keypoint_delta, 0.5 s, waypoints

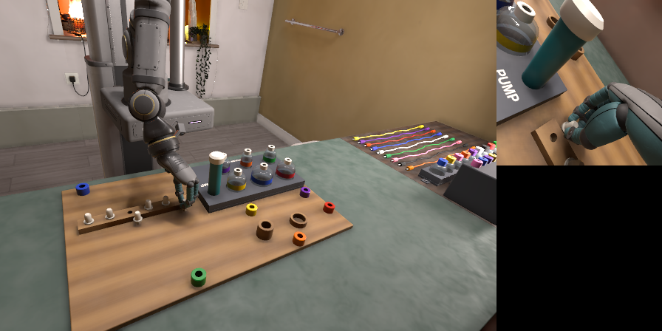R -90 401 486, 0 100 0, 76 0 -65, 4, tips 13 29 104, 18 48 105, 3 44 105. Base. Camera 1177, 7 51 86, 99 -13 0

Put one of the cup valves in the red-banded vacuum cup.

R561452493502500497496500504t501507498i499492497m500499500 B500500500
